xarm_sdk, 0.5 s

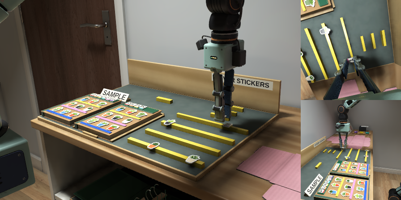R 612 -98 64, 0 0 -100, 99 10 0, 21. Camera -84 -603 400, 63 71 -33, 73 -68 -6
arm.set_servo_cartesian([612.4, -98.4, 63.5, -179.8, -0.3, 95.9])
arm.set_gripper_position(130)

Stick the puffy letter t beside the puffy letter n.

arm.set_servo_cartesian([585.8, 10.8, 70.2, -179.7, -0.4, 95.9])
arm.set_gripper_position(114)
